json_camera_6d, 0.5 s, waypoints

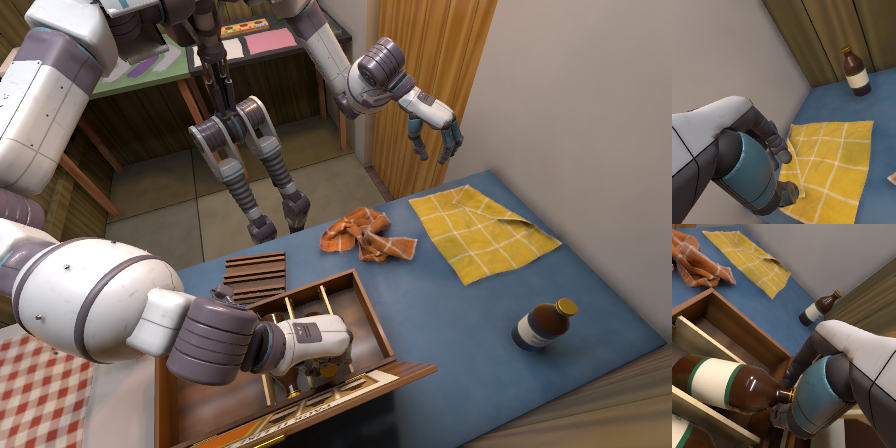R -15 249 549, 13 73 67, 94 -31 16, 8, tips 21 37 153, 24 76 154, 9 55 79. L 248 -176 782, 26 68 68, -84 -19 50, 26, tips 21 -35 153, 30 -81 155, 6 -81 154. Base. Camera 717, -6 -61 -79
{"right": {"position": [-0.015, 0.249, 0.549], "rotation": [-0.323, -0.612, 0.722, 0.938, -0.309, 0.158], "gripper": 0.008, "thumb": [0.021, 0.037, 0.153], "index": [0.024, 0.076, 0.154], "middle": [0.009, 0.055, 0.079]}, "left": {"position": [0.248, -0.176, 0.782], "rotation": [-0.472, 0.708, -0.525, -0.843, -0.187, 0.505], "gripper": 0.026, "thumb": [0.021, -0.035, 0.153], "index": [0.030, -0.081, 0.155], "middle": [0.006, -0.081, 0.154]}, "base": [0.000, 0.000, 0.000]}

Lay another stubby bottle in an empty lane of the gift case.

{"right": {"position": [-0.014, 0.268, 0.580], "rotation": [-0.331, -0.674, 0.660, 0.939, -0.306, 0.158], "gripper": 0.000, "thumb": [0.025, 0.056, 0.147], "index": [0.026, 0.058, 0.148], "middle": [0.009, 0.055, 0.079]}, "left": {"position": [0.248, -0.177, 0.780], "rotation": [-0.481, 0.708, -0.516, -0.839, -0.200, 0.506], "gripper": 0.026, "thumb": [0.021, -0.035, 0.153], "index": [0.030, -0.082, 0.155], "middle": [0.006, -0.082, 0.154]}, "base": [-0.001, 0.000, 0.000]}
